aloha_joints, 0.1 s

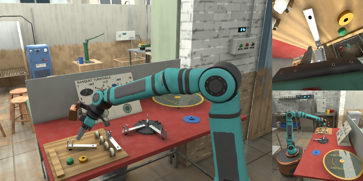R joints -39 5 106 31 44 -56, 574 521 89, 13 57 -81, -98 22 0, 37. Camera -443 540 626, 91 -29 -30, -31 -95 -3
[-0.683, 0.081, 1.858, 0.545, 0.761, -0.983, 0.34]

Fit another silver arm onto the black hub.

[-0.683, 0.087, 1.874, 0.557, 0.743, -1.000, 0.34]
